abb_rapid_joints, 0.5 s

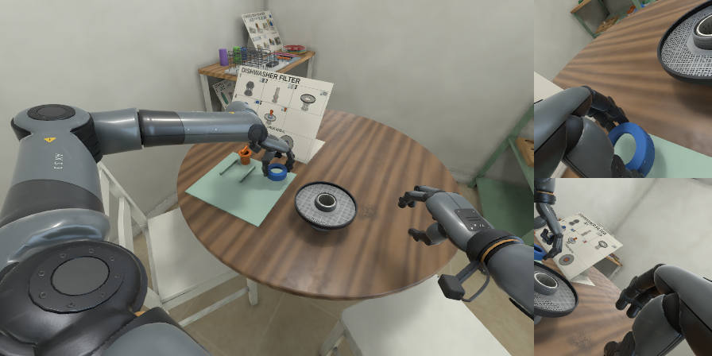R joints 59 81 -55 130 -143 32 -120, 530 -52 163, 46 31 -83, 68 48 55, 41, tips 17 18 123, 26 76 124, 6 76 124, -13 40 67. L joints 61 86 -69 104 96 -41 -4, 616 318 73, -1 1 -100, -83 56 1, 59, tips 16 -9 124, 27 -84 125, 6 -86 125, -13 -40 61. Torso joints 527. Base. Head 32 41. Camera 122 45 528, 64 40 -66, 53 -85 0
T_ROB_R: MoveAbsJ [58.7,81.1,-55.3,129.6,-142.9,31.7,-120.5], vmax, fine, tool0;
T_ROB_R: g_MoveTo 41.0;
T_ROB_R: Set_thumb [16.5,18.3,123.1];
T_ROB_R: Set_index [26.2,75.6,124.4];
T_ROB_R: Set_middle [5.6,76.0,124.5];
T_ROB_R: Set_ring [-13.1,40.3,66.6];
T_ROB_L: MoveAbsJ [61.3,85.9,-68.9,103.6,95.7,-41.1,-3.8], vmax, fine, tool0;
T_ROB_L: g_MoveTo 59.1;
T_ROB_L: Set_thumb [16.1,-9.2,124.0];
T_ROB_L: Set_index [26.9,-83.8,125.0];
T_ROB_L: Set_middle [5.6,-85.8,124.8];
T_ROB_L: Set_ring [-13.3,-40.5,60.8];
Set_torso [526.6];
Set_base [0.0,0.0,0.0];
Set_head [32.2,41.0];

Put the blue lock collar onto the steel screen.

T_ROB_R: g_MoveTo 41.5;
T_ROB_R: Set_thumb [16.6,18.0,123.1];
T_ROB_R: Set_index [25.9,75.9,124.4];
T_ROB_R: Set_middle [5.6,76.3,124.7];
T_ROB_R: Set_ring [-13.1,40.3,66.4];
T_ROB_L: MoveAbsJ [66.0,89.4,-68.2,116.8,74.9,-48.9,35.9], vmax, fine, tool0;
T_ROB_L: g_MoveTo 44.6;
T_ROB_L: Set_thumb [19.4,-45.5,116.8];
T_ROB_L: Set_index [25.9,-67.8,123.0];
T_ROB_L: Set_middle [5.6,-64.5,120.6];
T_ROB_L: Set_ring [-13.4,-42.3,56.2];
